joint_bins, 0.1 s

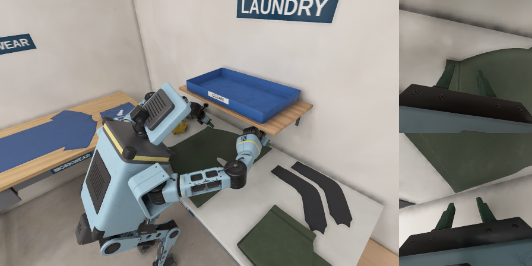R joints 129 33 -93 68 -116 54 -136, 799 -259 71, 72 1 -70, 0 100 2, 51. L joints 140 28 -102 92 70 -69 70, 673 127 68, 57 0 -82, 0 -100 0, 51. Torso joints 275. Base. Camera -60 -795 860, 46 66 -59, 80 -60 -6

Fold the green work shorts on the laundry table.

126 125 127 124 126 126 129 117 124 129 127 126 125 132 126 117 128 128 128 128
